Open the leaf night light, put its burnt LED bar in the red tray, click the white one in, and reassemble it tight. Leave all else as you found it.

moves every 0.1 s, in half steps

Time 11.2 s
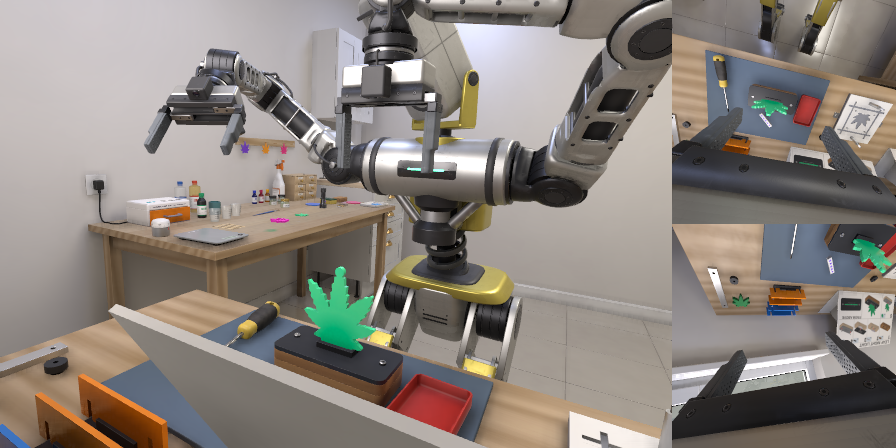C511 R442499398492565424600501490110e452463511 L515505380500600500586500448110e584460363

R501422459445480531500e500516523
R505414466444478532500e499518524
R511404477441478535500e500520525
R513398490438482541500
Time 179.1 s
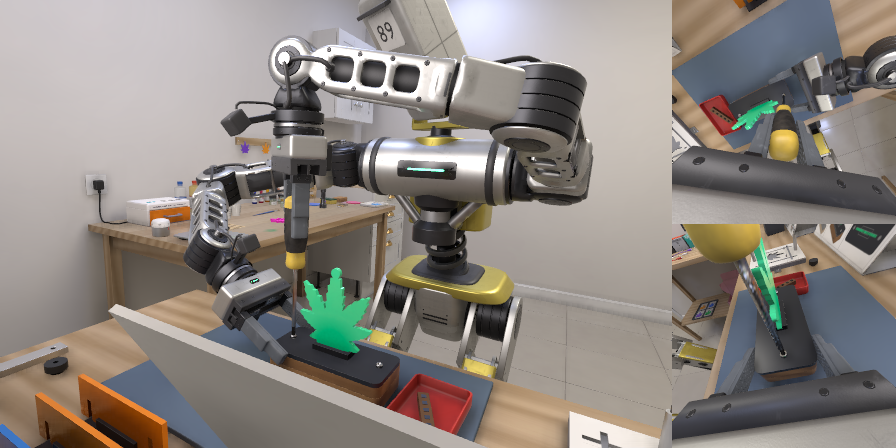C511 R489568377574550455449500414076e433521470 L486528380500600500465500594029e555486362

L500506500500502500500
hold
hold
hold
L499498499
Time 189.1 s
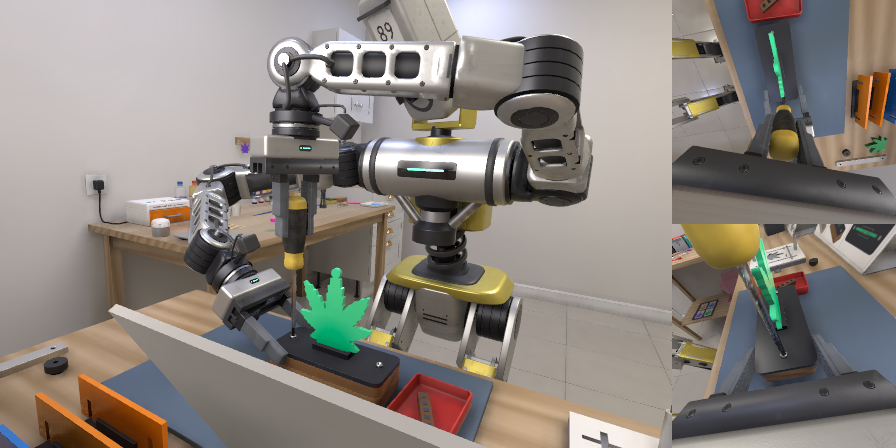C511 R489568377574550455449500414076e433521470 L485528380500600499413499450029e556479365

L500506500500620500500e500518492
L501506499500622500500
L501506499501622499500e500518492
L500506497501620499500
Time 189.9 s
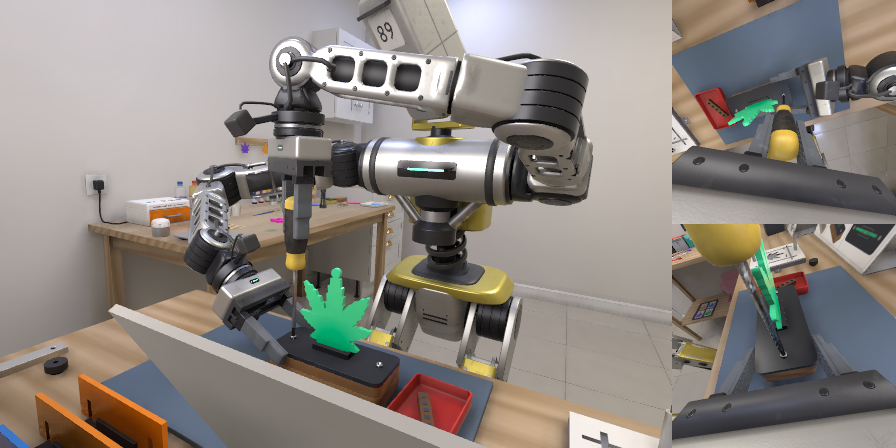C511 R489568377574550455449500414076e433521470 L486528380499600500460500592029e555485362

L499506499500530500500
L500506500
L500506500500502500500
hold
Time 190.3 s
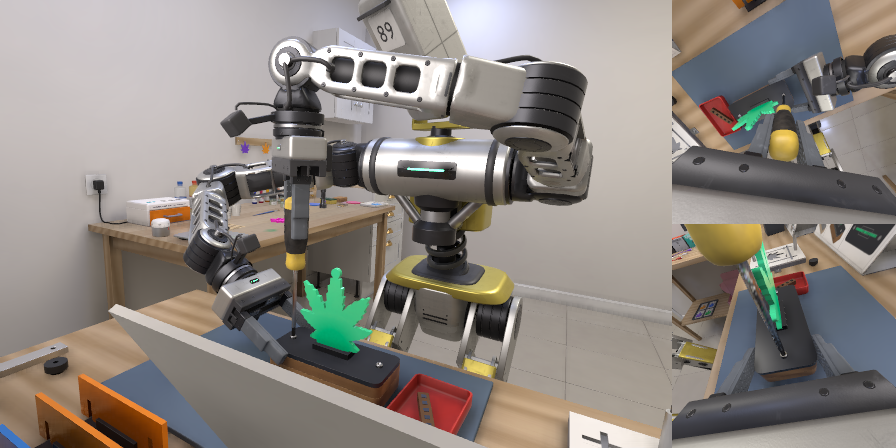C511 R489568377574550455449500414076e433521470 L486528380499600500465500594029e555486362

hold
L500498500
L500492500500492500500
L500490500500452500500e503488503
L500494500500408500500e504482504
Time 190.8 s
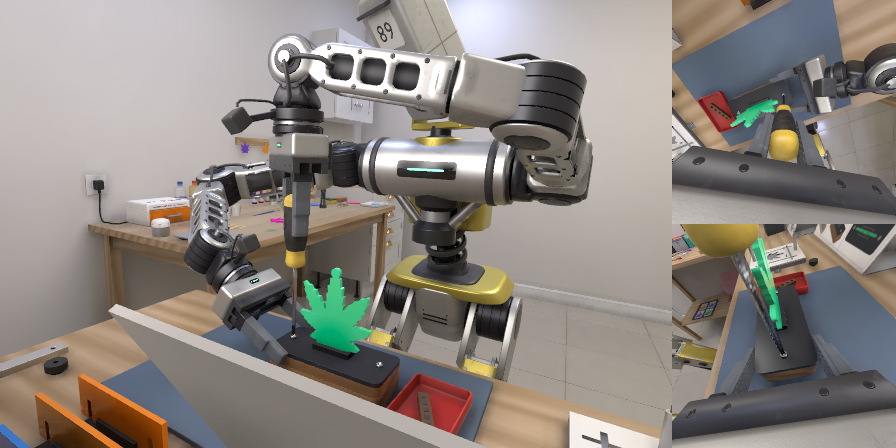C511 R489568378574550455449500414076e433521470 L486527380499600500452500588029e555485363

L500498500500386500500
L500500500500382500500
L499500501500382500500e503484506
L500500500500382500500
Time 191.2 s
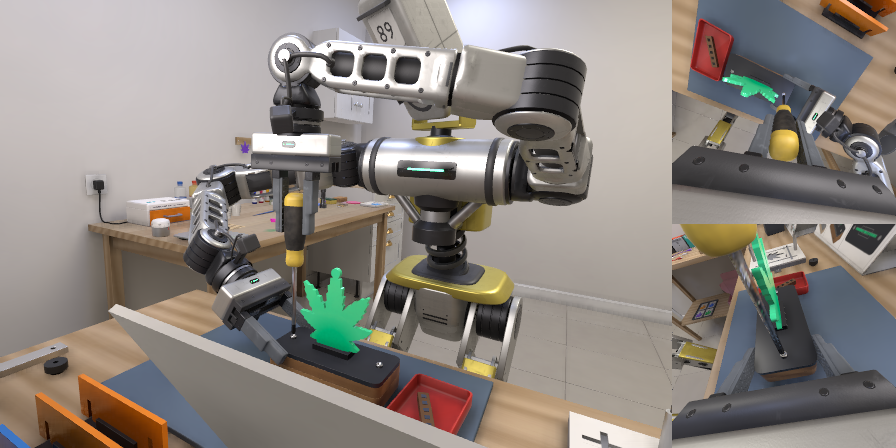C511 R489568377574550455449500414076e433521470 L485527380499600500403500523029e555482364

L500498500499380501500e502480507
L499500499499380501500
L500500500500382500500e499480510
L500500500500382500500
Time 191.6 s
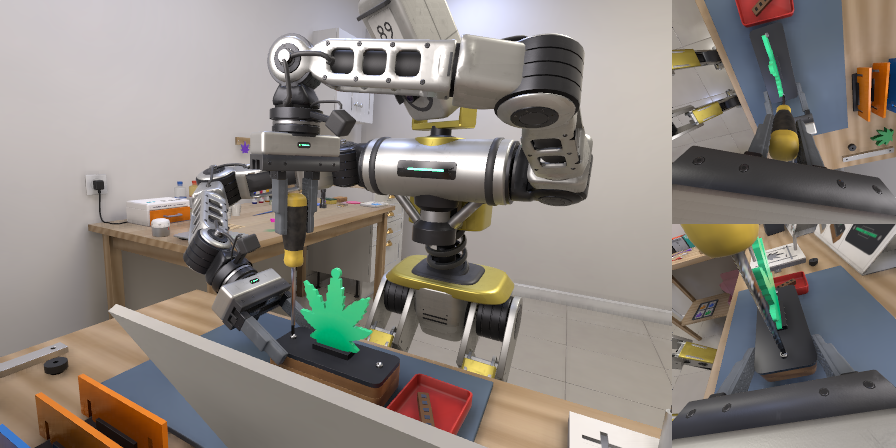C511 R489568378574550455449500414076e433521470 L485527380500600499420499440029e556478365

L500498500500380500500
L500498500500380500500e500482511
L499500499500382500500
L500500500500382500500e502478513
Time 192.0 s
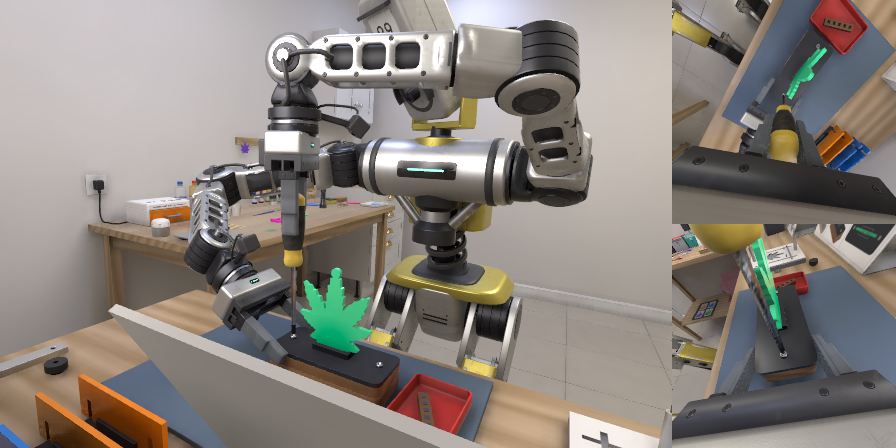C511 R489568378574550455449500414076e433521470 L485527380501600499506499400029e556473368

L500500500500382500500
L500498500499382501500
L501500499499380501500e503478511
L501500499500380500500
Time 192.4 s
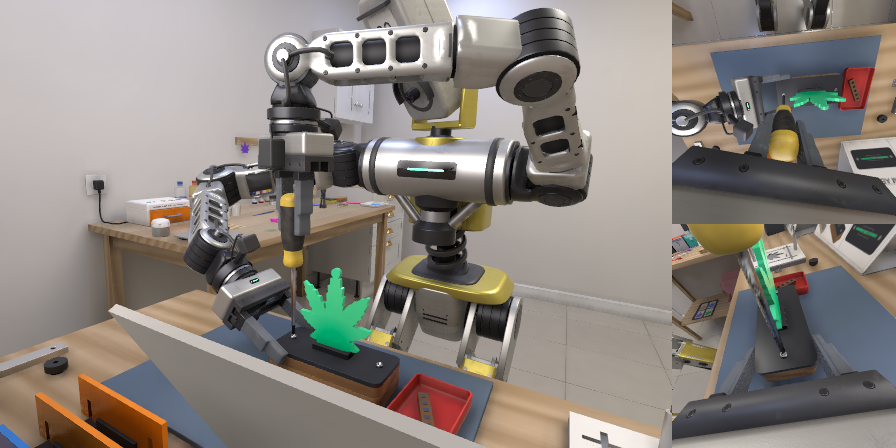C511 R489568377574550456449500414076e433521470 L485527380501600499573499432029e556470370

L500498500500382500500e503476517
L500500500499382501500
L500498500499382501500e505476518
L501500499500390500500
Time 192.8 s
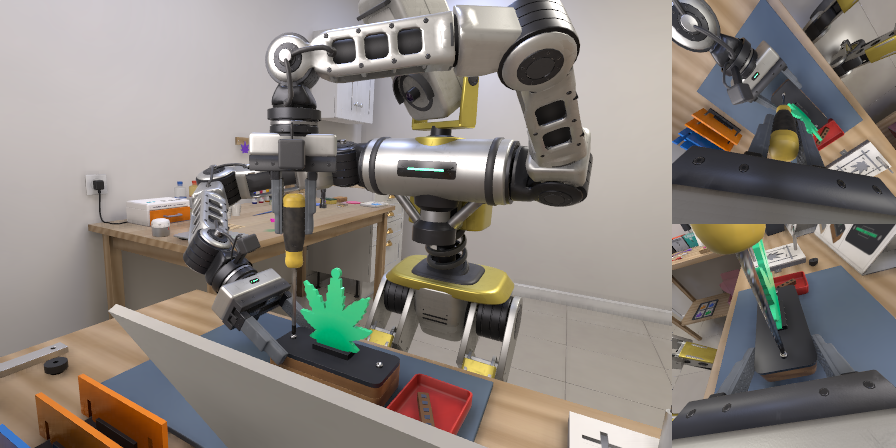C511 R489568377574550455449500414076e433521470 L485527379501600500597499522029e556464374

L501506499500428500500
L500514500500480500500
L500512500500544500500e498508493
L500508500500592500500e498516487
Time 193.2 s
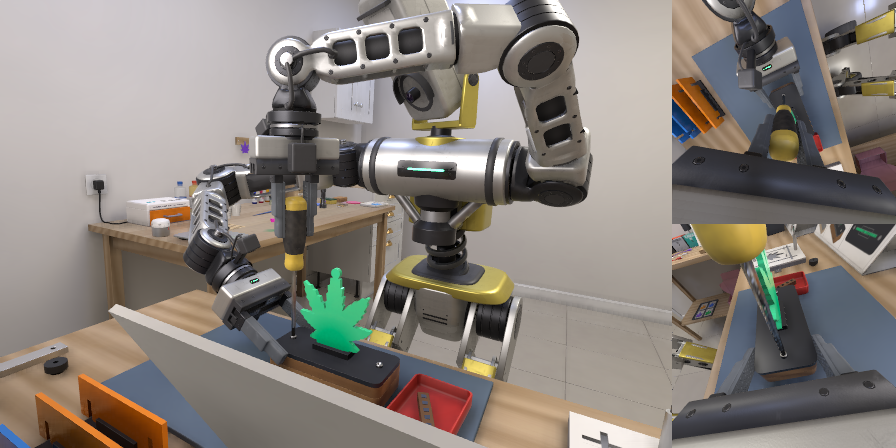C511 R489568377574550455449500414076e433521470 L485528379501600500598499521029e556466373

L500508500500616500500e498524482
L500508500500620500500e498526482
L500508500500620500500e498526482
L500508500500620500500e495526482
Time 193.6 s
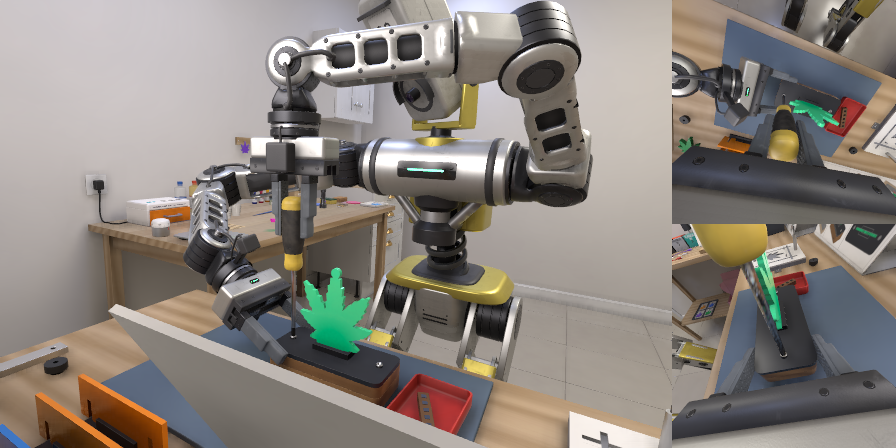C511 R489568377574550455449500414076e433522470 L485528380501600500586499449029e556469370

L500508500500622500500e497524483
L500508500500622500500e496524485
L499508499500620500500e497524486
L499508499500620500500e498522487
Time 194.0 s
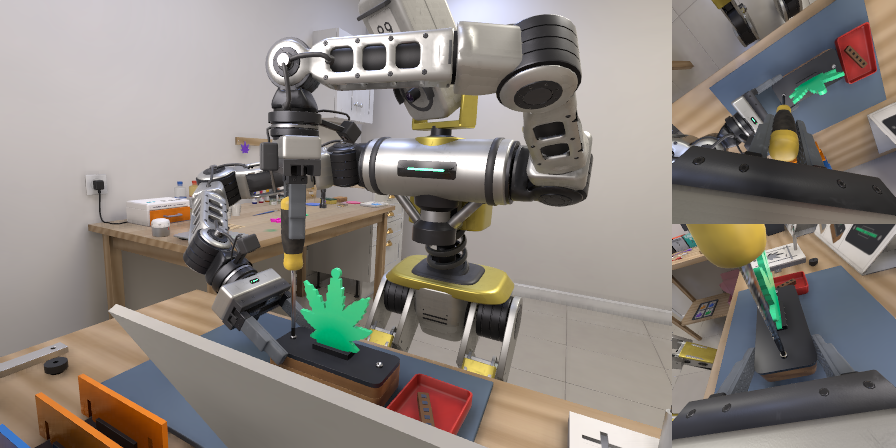C511 R489568377574550455449500414076e433521470 L485528380501600499516499401029e556474368

L500508500500620500500e498522487
L500508500500620500500e501522487
L500508500500620500500e500522489
L500508500500622500500e500522489
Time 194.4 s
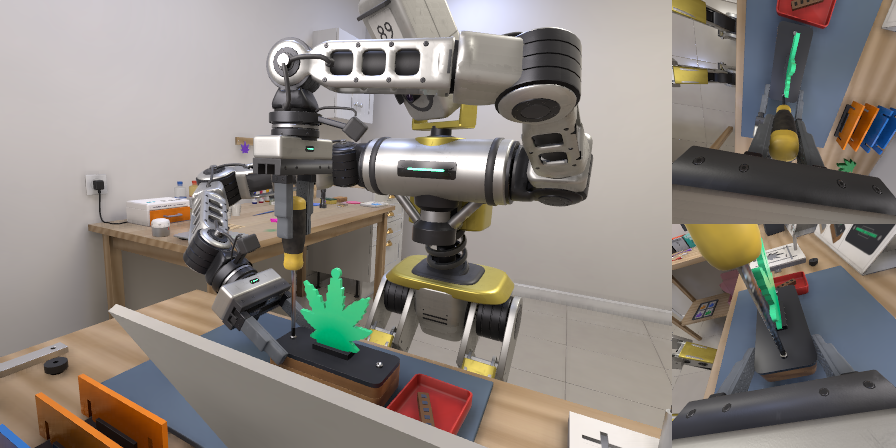C511 R489568377574550455449500414076e433521470 L485528380500600499436499423029e556477366

L500508500500622500500e500522489
L501508499500620500500e500520489
L501508499500620500500e501520490
L501508499500614500500e500520492
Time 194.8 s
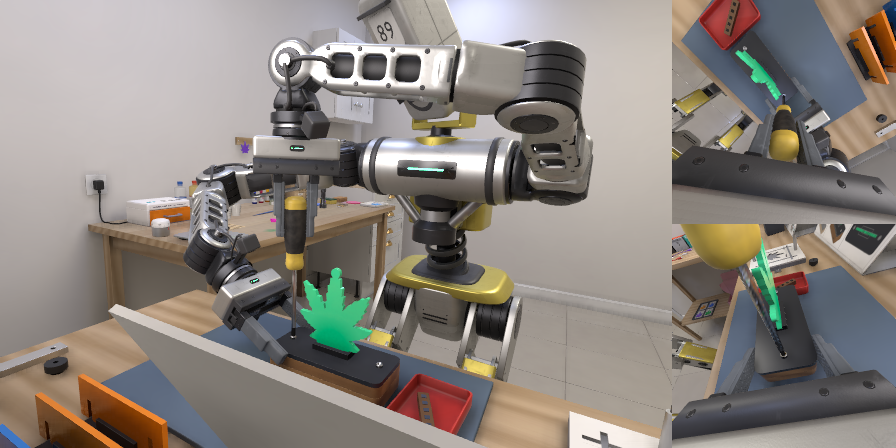C511 R489568377574550455449500414076e433521470 L486528380499600499400499499029e556481364

L499508499500574500500e500514494
L499508499500532500500
hold
L500508500
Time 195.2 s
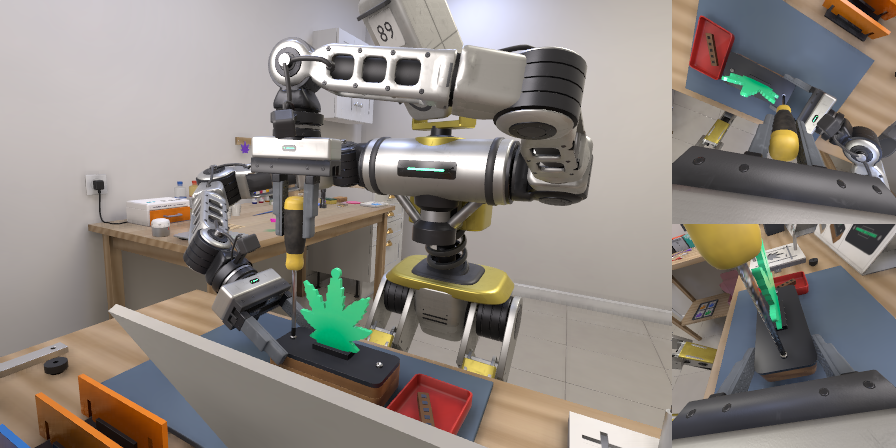C511 R489568377574550455449500414076e433521470 L486528380499600499405500530029e555482363

hold
hold
hold
L500508500500550500500
L501508499500600500500
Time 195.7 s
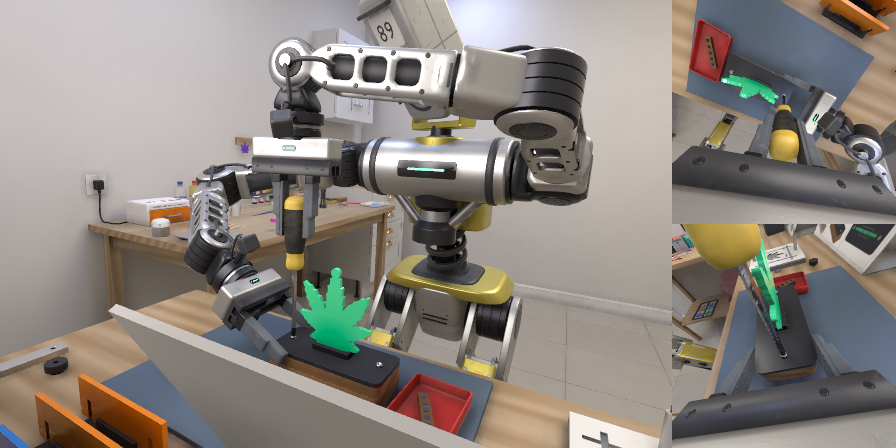C511 R489568378574550455449500414076e433521470 L486528380499600499409500542029e555483363

L501508499500622500500e501516493
L501508499501616499500e501512496
L500508500500576500500
L500508500
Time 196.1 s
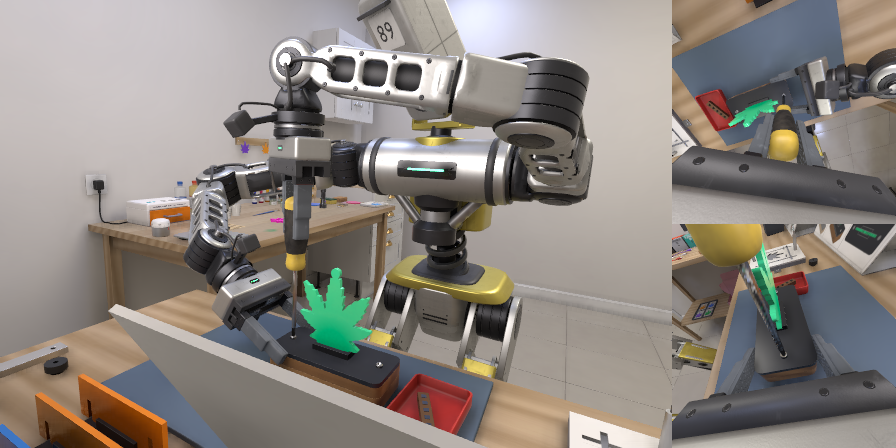C511 R489568378574550455449500414076e433521470 L486528380499600500459499591029e555485362

L500508500500510500500
hold
hold
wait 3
R500500500500498500518 L500508500500500500500
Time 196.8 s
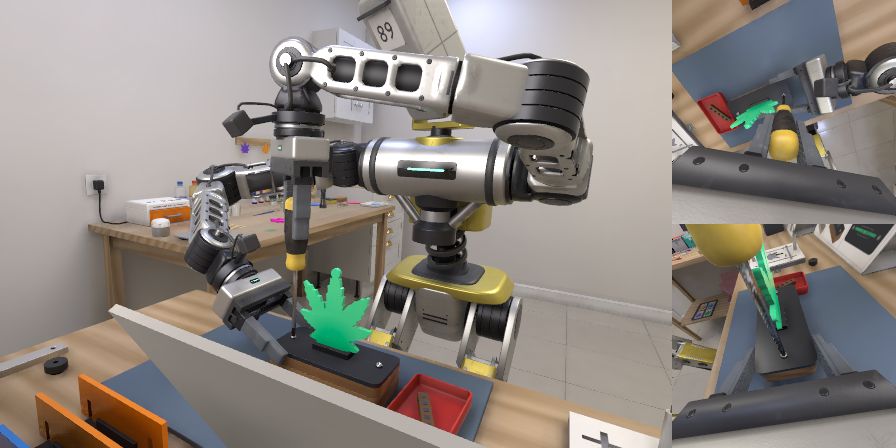C511 R489568378574550455448500414084e433521470 L486528380499600500460499592029e555485362

L500504500500494500500
L500494500500494500500
R497498500500500500500 L500484500
R489492506 L500484500
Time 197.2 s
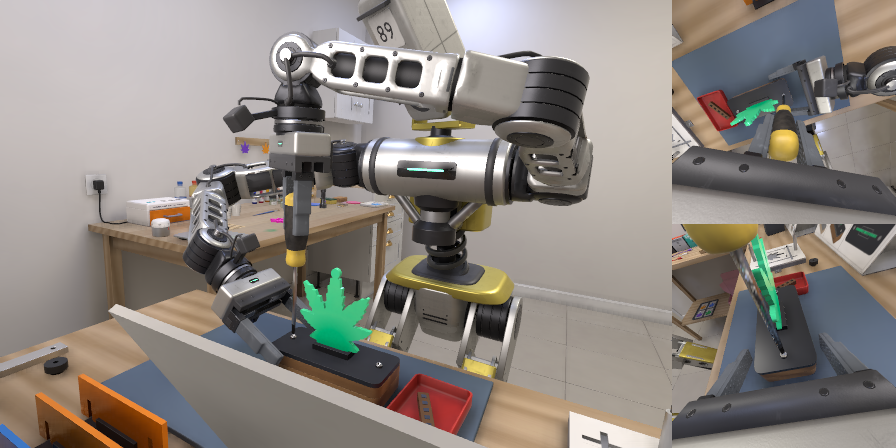C511 R489568378574550456449500414094e433521470 L486526380499600500457499590029e555484362

R478486514
R469478520
R465472525499500499500 L499496504500492500500
R464464526497500494500 L495488526500454500500
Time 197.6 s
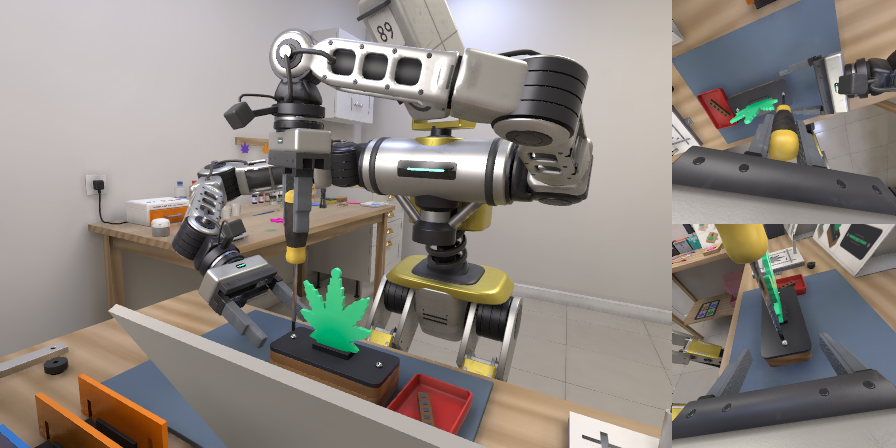C511 R482563382575549455449499414094e432519475 L486526380499600500452499588029e555484363

R469458526494500492500 L489478548500412500500e485472524
R479454524491500486500 L490474557500392500500e481464531
R486454523490500482500 L491476550500388500500e483466531
R492454520490500482500 L493486530500386500500e490476521
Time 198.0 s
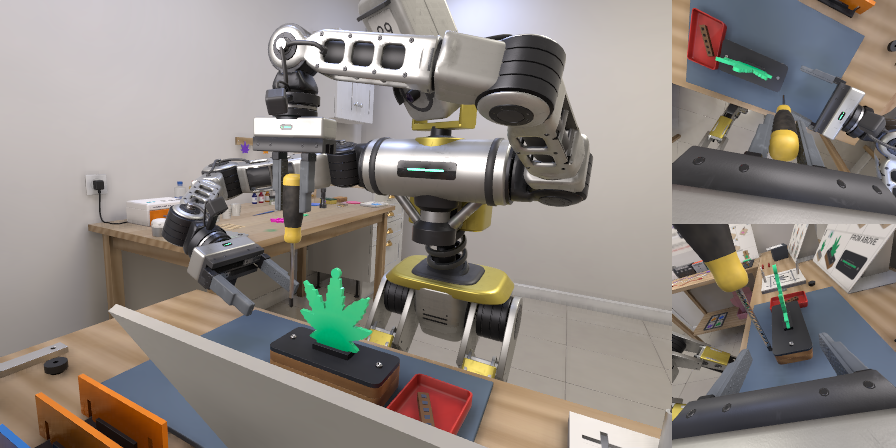C511 R478553387579538452448500414094e431519484 L483521391499600499404499529029e552478368

R493454518488500483500 L497494511500386500500e499480513
R493456518488500483500 L499500501500388500500e503484508
R493456518490500482500 L499500499500388500500
R495454520490500482500 L500500500500388500500e504480510
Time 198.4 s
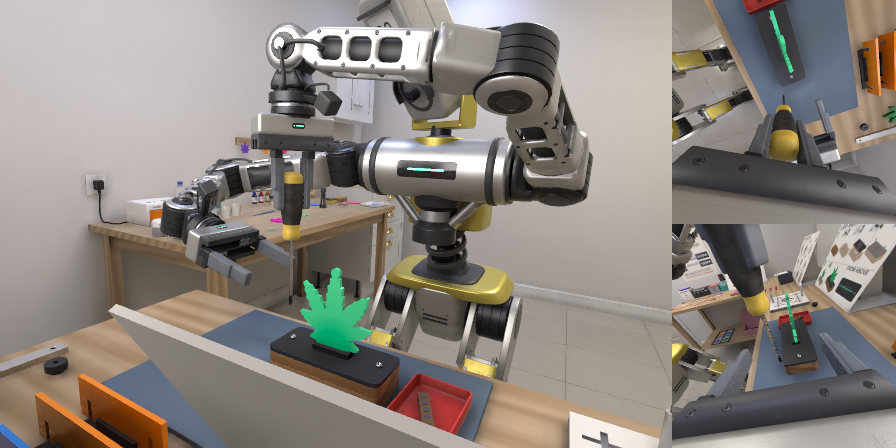C511 R476543391583524450448500414094e432519490 L483521392500600499414499449029e552474371

R495454520490500482500 L500500500500386500500
R496454518488500483500 L500500500500386500500e504478513
R499456516488500483500 L499500499500388500500
R511460505491500486500 L500498497499388501500
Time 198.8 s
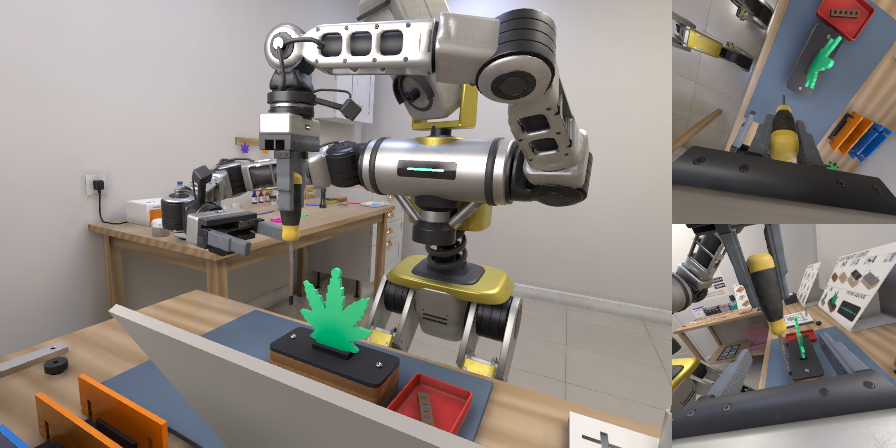C511 R476534395585509448448499415094e432518495 L483521392501600499480499402029e552470373

R523466494494498489500 L500498500499388501500e504480513
R531476485 L500500500500388500500
R534486483499500496500 L500500500500388500500e505476518
R529492481 L501500499500386500500
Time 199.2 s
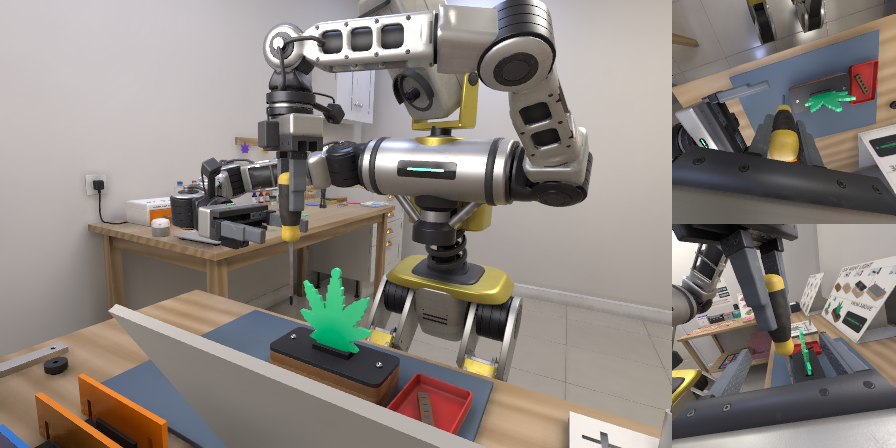C511 R482529392585504448448500414094e432519493 L483521391501600499558498419029e553466376

R525496485500500500500 L501498499499394501500
R513498493 L500500497500434500500e503486511
L500500500500476500500
R500500500
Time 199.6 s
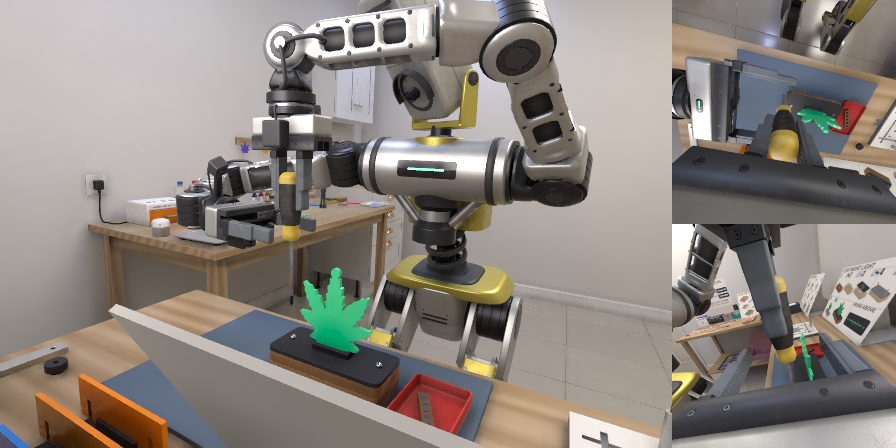C511 R485529390586505448448500414094e432520491 L483521391501600500586499448029e553462379

hold
L500500500500500500500
hold
R500500500500500500460
R500500500500500500460
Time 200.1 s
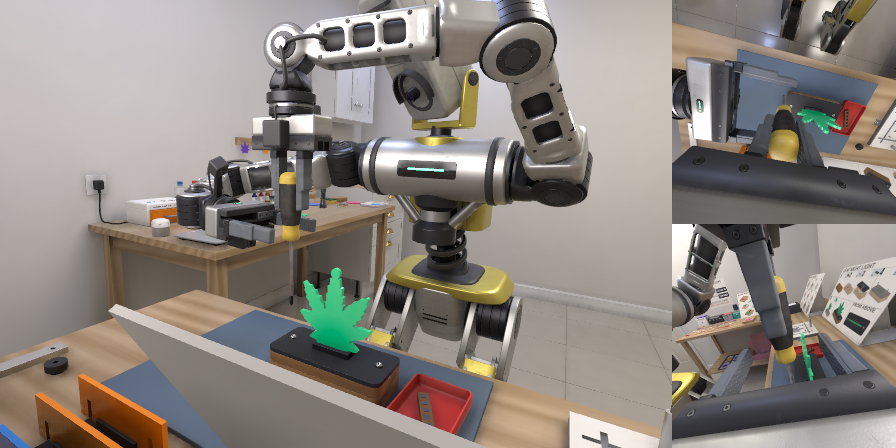C511 R485529390585505448448500414061e432520490 L483521391501600500586499448029e553462379

R500500500500500500460
R500500500500500500460
R500500500500500500460
R500500500500500500473
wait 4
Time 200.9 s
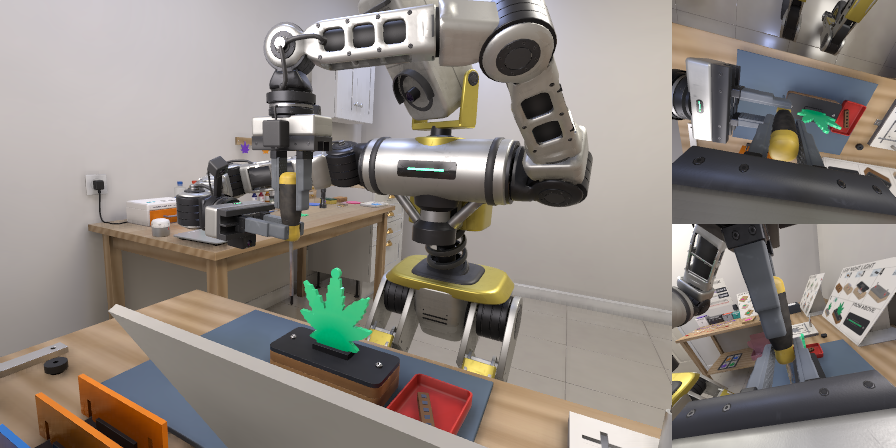C511 R485529390585505448448500415027e432520490 L483521391501600500585499448029e553462379

L500500500500500500523
hold
hold
hold
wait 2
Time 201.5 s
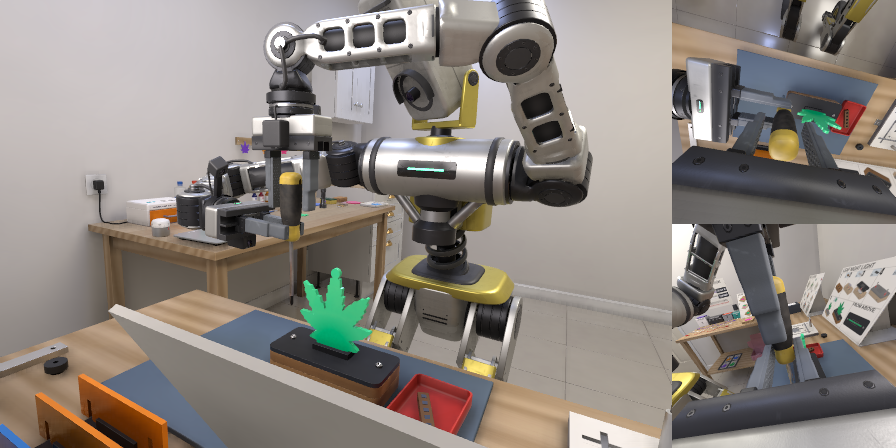C511 R485529390585505448448500414027e432520490 L483521391501600500585499448052e553463379

L500466500
L501430499
L508410497
R499500501499498501500 L524414493
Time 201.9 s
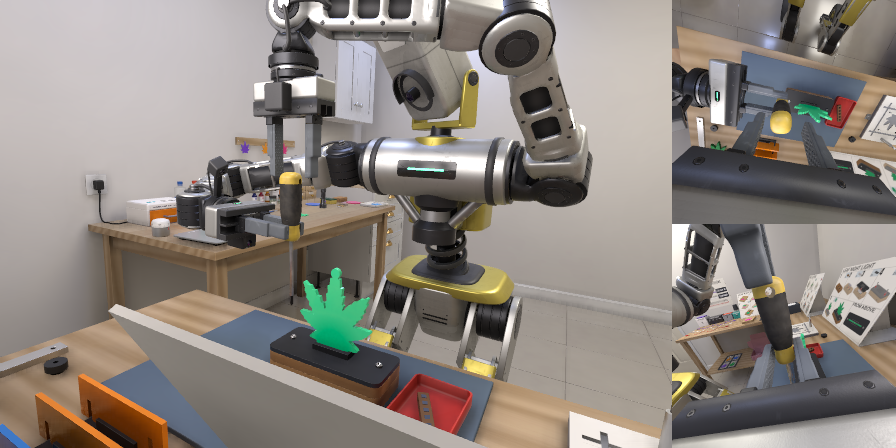C511 R485529390586505449449499414027e432520490 L485504391501600500586499448052e556458381

R496504504497492509500 L555448478e555470484
R490506507495486517500 L583486466e587472459
R489508509492480523500 L597508458501500501500e601480448
R486510512490478527500 L598510459e601490453
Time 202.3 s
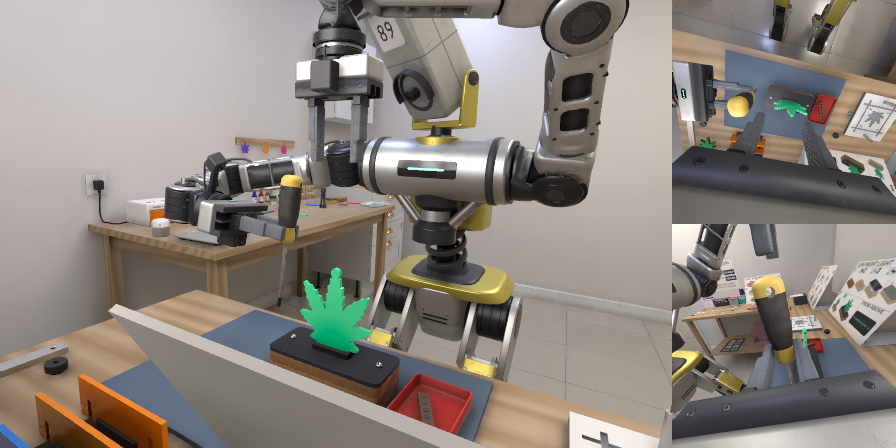C511 R483530392590514458459489409027e432518488 L502503384500600500585500448052e570454374

R485510513492478528500 L587508465500498500500
R483510512490478527500 L572506472
R483512512490476527500 L541504484500500500500
R485512510492476526500e497480475 L514502494
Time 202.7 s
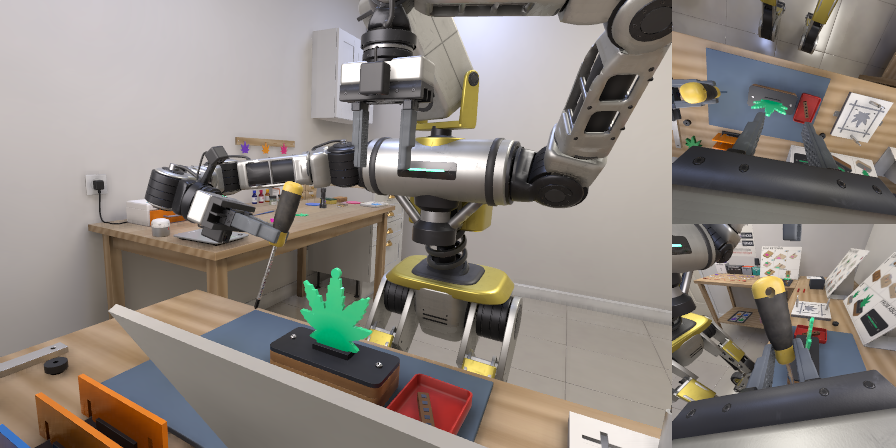C511 R479533395591530472479476405027e431517483 L514504379499600500586500449052e585454368

R485514510493478527500e498482476
R485514510492478528500e500488477
R487516510490478527500e500488477
R489516509490476527500
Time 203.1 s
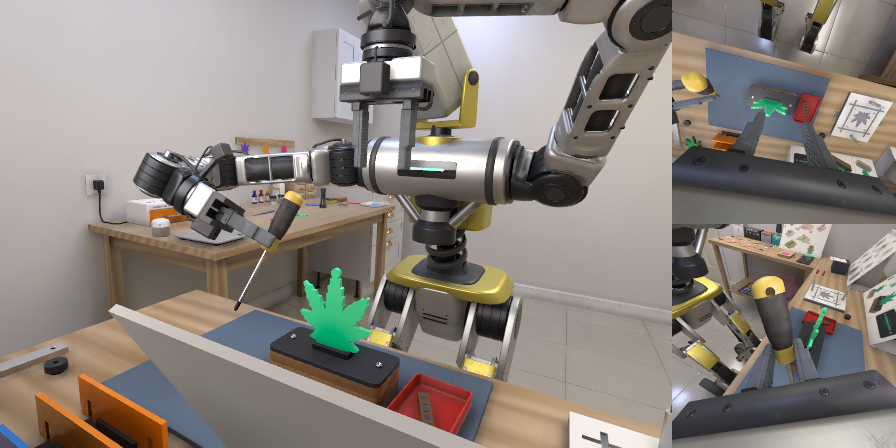C511 R476536397587547484500468405026e431513478 L514504379500600500586500449052e585454368

R487518507490476527500
R487520507490476527500 L500500500
R490522507490478527500
R492522506492478528500
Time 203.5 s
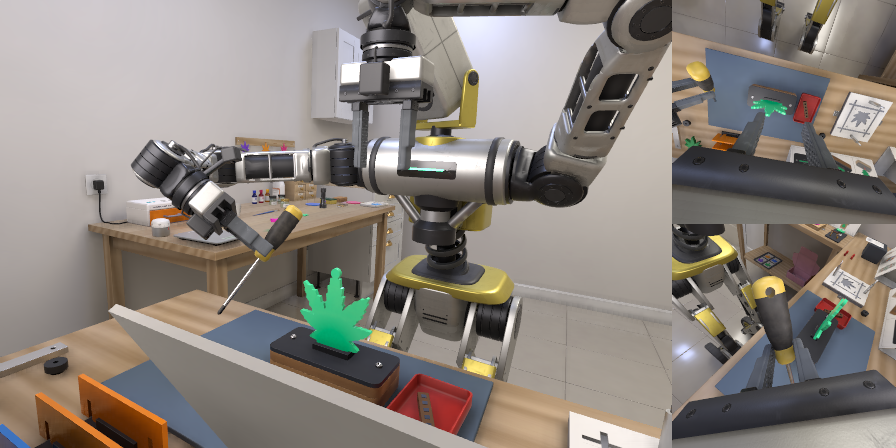C511 R474540398578563494523464410026e431511474 L514504379500600500586500448052e585454368

R493522504492478528500
R492522503490478527500
R490524504490476527500
R490524504490476527500
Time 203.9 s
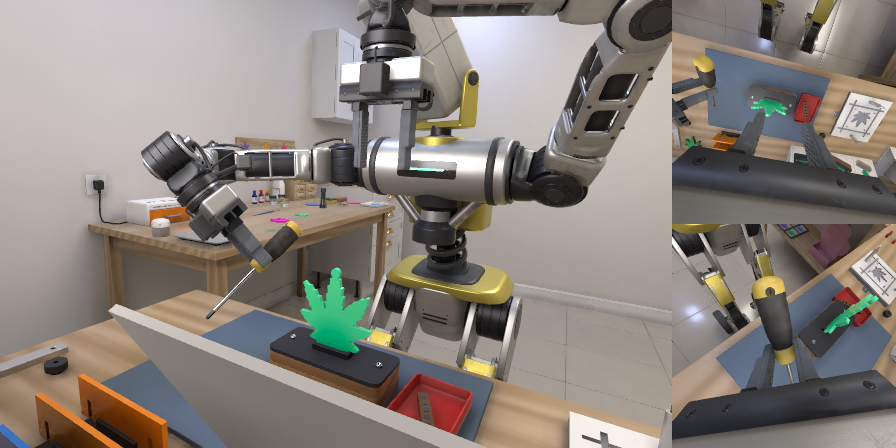C511 R471546399562579502548465419026e432509470 L514504379500600500586500448052e585454368

R492522503490478527500
R492522503492478526500
R492522503493478527500
R489522503492478528500
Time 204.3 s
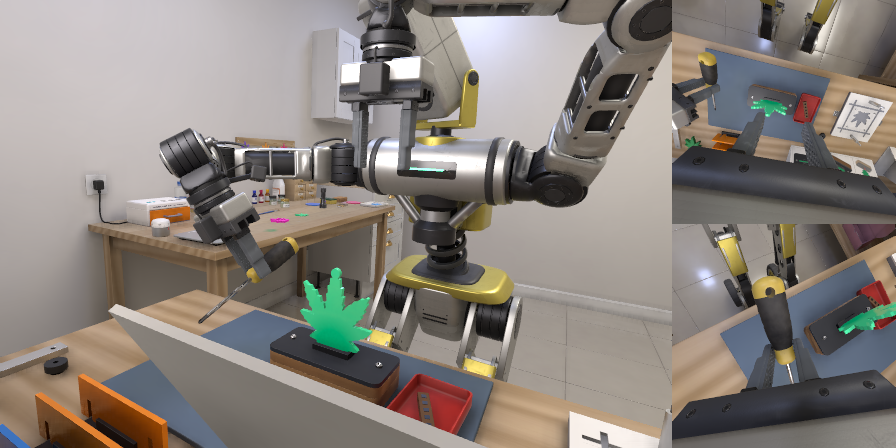C511 R470550400546588506564471429027e432508468 L514504379500600500586500448052e585454368

R489520503490476527500
R490520502490476527500
R490522502490478527500
R489522500490478527500e503488494
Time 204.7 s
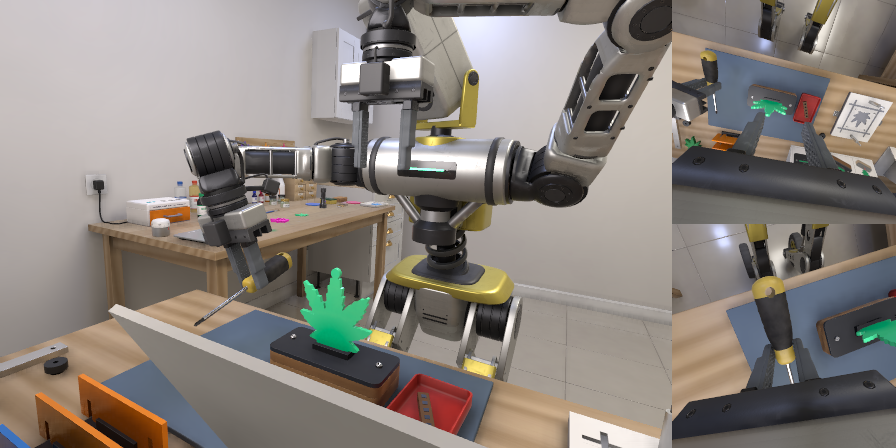C511 R467555400527596505580481443026e432507466 L514504379500600500586500448052e585454368

R489522500490478527500
R489524500490478527500
R490532502492478528500
R490542499492478526500
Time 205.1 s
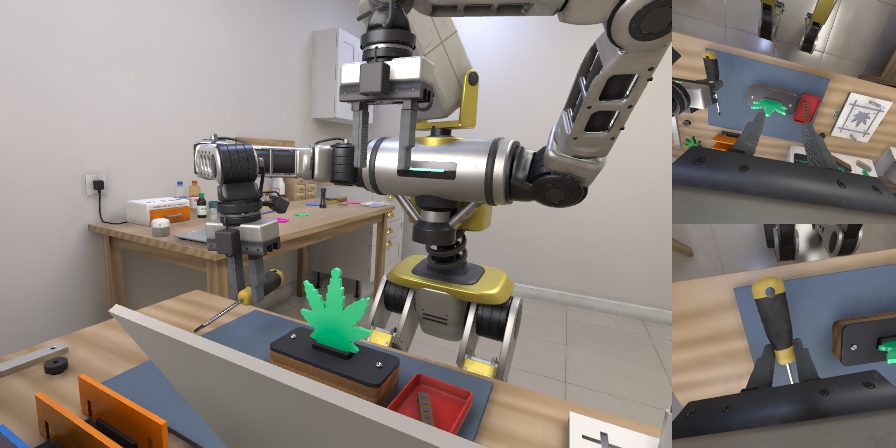C511 R465561400506600502591495458027e432506465 L514504379500600500586500448052e585454368

R493558499495484517500
R497570500497492509500
R499560501
R500538500
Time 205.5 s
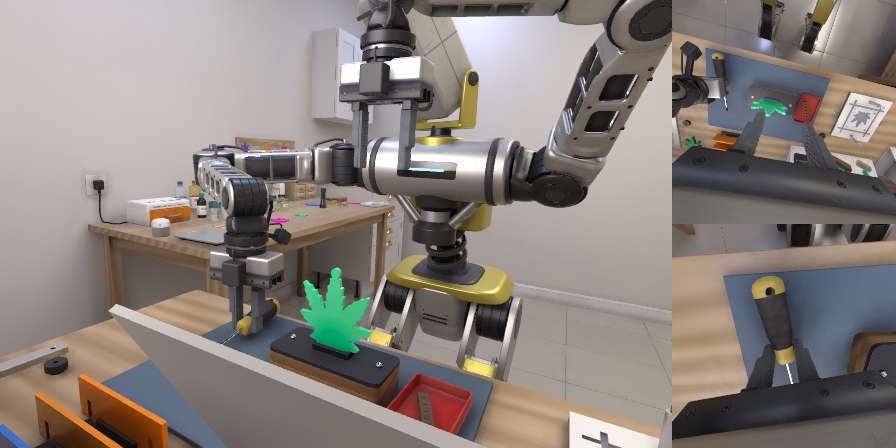C511 R464574400500600500593500464026e433510464 L514504379500600500586500448052e585454368

R500518500
hold
hold
R500504500500500500531
hold
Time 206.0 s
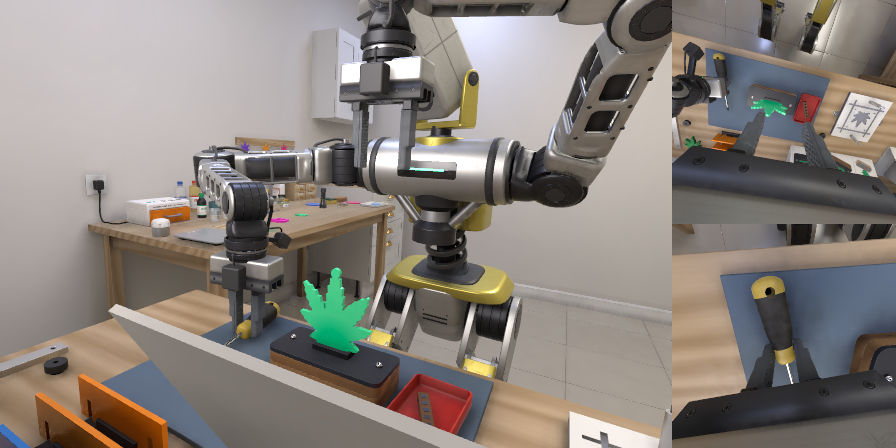C511 R464575400500600500593500464031e433511464 L514504379500600500586500448052e585454368

hold
hold
hold
hold
R500466500
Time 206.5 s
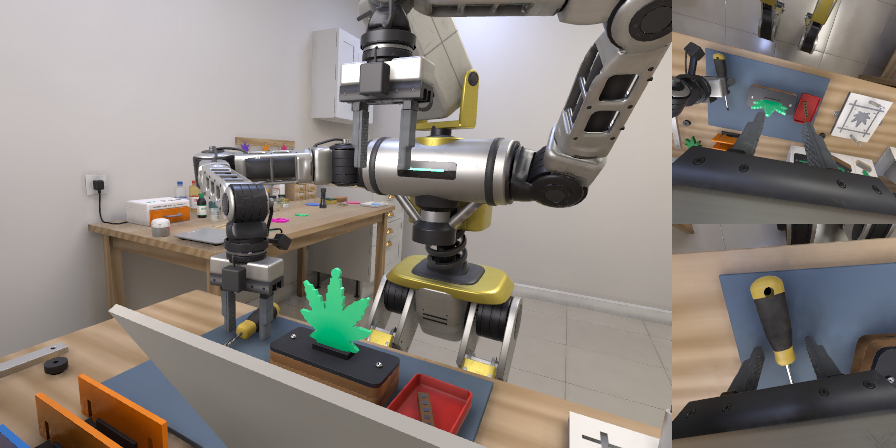C511 R464575400500600500593500464057e433511464 L514504379500600500586500448052e585454368

R500432500
R500410500
R501404501
R500400500e503450497
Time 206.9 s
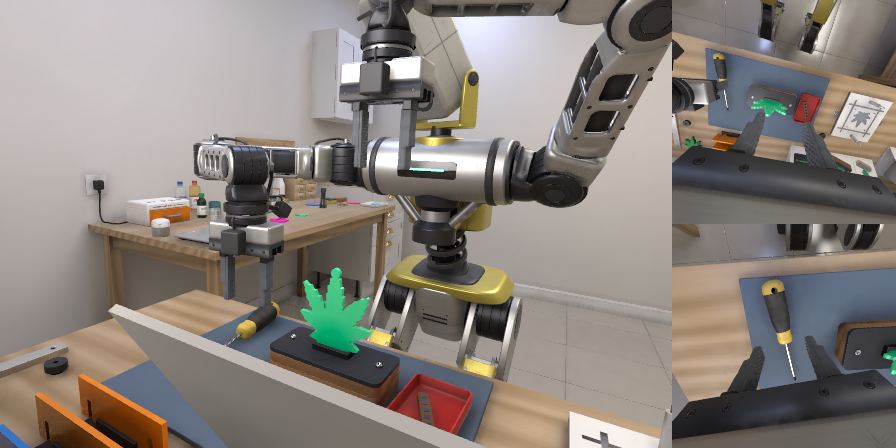C511 R464558400500600499593500464057e432505465 L514504379500600500586500448052e585454368

R500402500
R500414500
R500430500
R500458500
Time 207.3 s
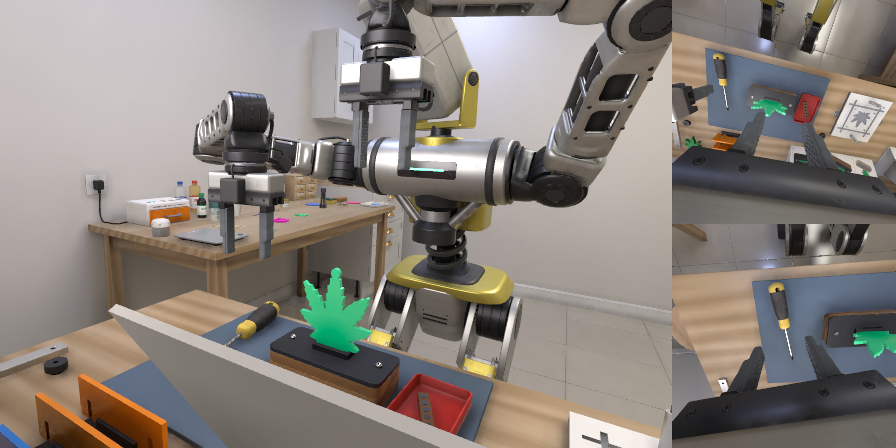C511 R464540400500600500593500464057e433496464 L514504379500600500586500448052e585454368

hold
hold
hold
hold
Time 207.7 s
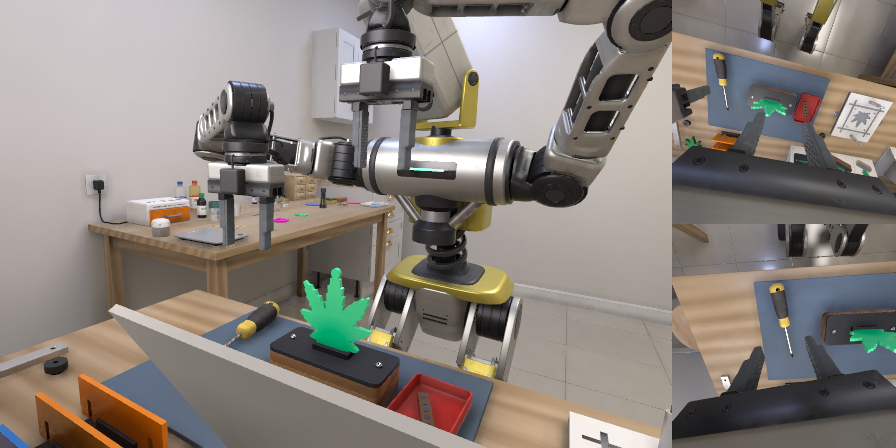C511 R464538400500600500593500464057e433495464 L514504379500600500586500448052e585454368

hold
hold
hold
hold
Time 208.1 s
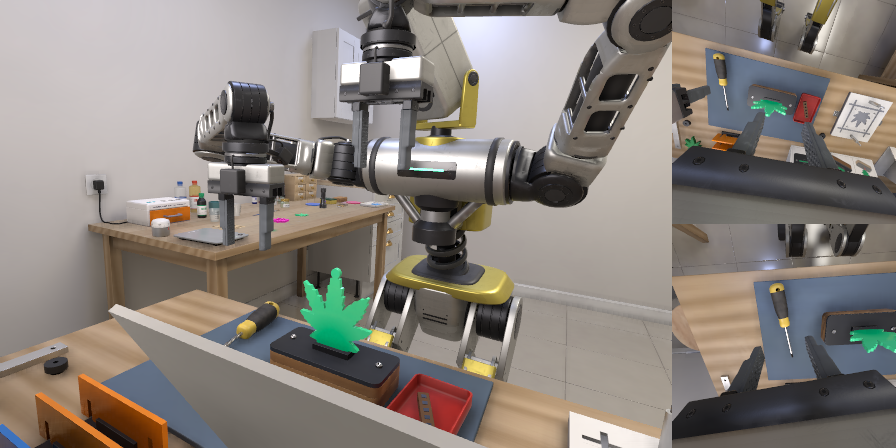C511 R464538400500600500593500464057e433495464 L514504379500600500586500448052e585454368

done
